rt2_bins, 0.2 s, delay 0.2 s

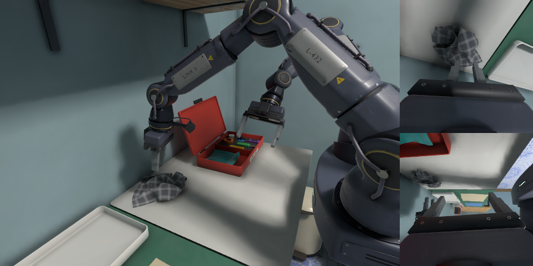R 365 -31 171, 13 69 -72, -99 6 -12, 105. L 611 174 120, 18 4 -98, -25 97 0, 30. Base. Camera 190 631 451, 47 -81 -36, -87 -49 -4

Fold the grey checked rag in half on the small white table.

0 123 136 132 133 134 129 11 136 137 127 122 135 156 185 128 128 128
